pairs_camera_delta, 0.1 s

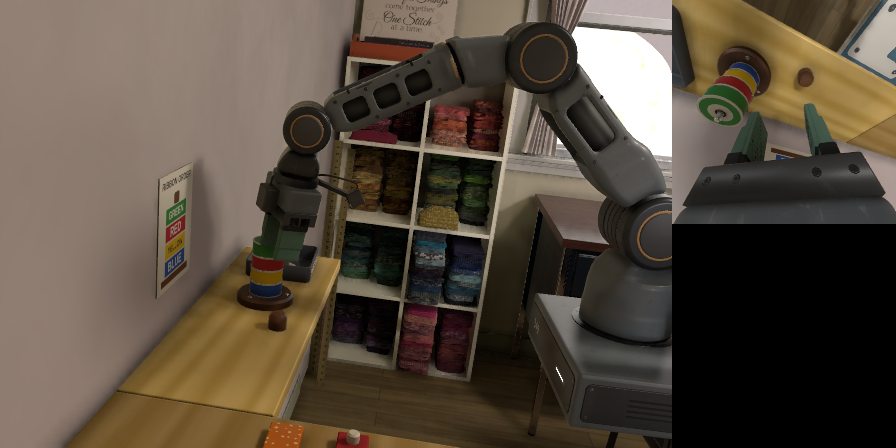R -86 33 1063, -24 93 29, 42 37 -83, 48. Camera 457, 9 -96 -28

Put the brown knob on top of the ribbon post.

position x=+3 y=+43 z=-13 rotation rx=+1.2 ry=-8.6 rz=-9.4
